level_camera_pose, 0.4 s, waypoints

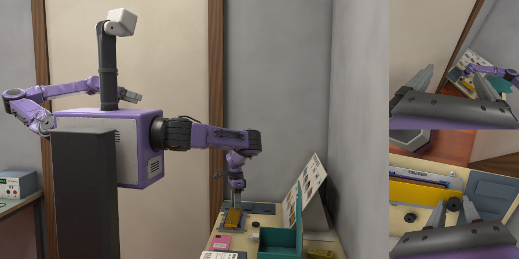R 181 593 1707, 0 100 0, -16 0 99, 41. L -271 114 1826, 91 32 24, 32 -20 -93, 94. Base. Camera 1446, 0 14 99, 100 1 0
R545648677500600500484500599041 L432529706591532524532480407094 B500500500

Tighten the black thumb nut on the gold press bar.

R545648677500600500422500562041
